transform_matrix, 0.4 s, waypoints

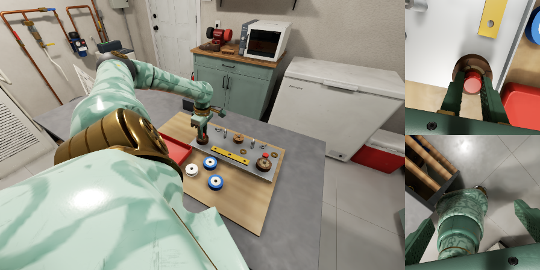R 374 -171 163, 0 0 -100, 0 -100 0, 110. L 328 571 74, 0 -1 -100, -83 -55 1, 23. Base. Head 64 42. Camera 85 75 575, 32 66 -68, 90 -44 0
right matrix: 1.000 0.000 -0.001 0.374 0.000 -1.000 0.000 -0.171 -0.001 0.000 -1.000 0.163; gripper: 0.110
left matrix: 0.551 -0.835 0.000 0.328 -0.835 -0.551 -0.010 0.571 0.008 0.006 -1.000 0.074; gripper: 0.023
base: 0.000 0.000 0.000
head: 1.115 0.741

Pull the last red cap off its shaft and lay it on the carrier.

right matrix: 1.000 0.000 -0.001 0.374 0.000 -1.000 0.000 -0.172 -0.001 0.000 -1.000 0.163
left matrix: 0.550 -0.835 0.001 0.328 -0.835 -0.550 -0.010 0.572 0.008 0.005 -1.000 0.121; gripper: 0.000
